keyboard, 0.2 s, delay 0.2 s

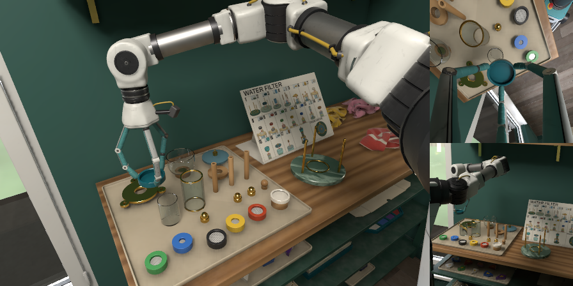R -188 386 574, -1 100 0, -49 0 -87, 65, tips 0 -38 199, 33 19 199, -35 20 200. Base. Camera 575, -3 47 88, 100 6 0

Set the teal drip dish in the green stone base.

> d44 r3 w21 x15
